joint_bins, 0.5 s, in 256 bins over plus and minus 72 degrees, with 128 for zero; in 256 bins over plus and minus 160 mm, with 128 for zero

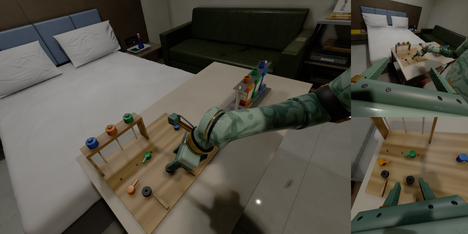R joints -17 24 5 119 27 -80 -121, 370 -398 84, 53 -25 -81, -43 -90 0, 48. L joints 38 51 -25 125 -93 69 -54, 395 108 425, 14 -93 -35, -99 -13 -6, 110. Torso joints 434. Base. Camera 350 -117 509, -1 -74 -67, -99 12 -12

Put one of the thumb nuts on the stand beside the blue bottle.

136 130 121 106 120 148 125 110 128 128 128 128 128 128 128 255 128 128 128 128
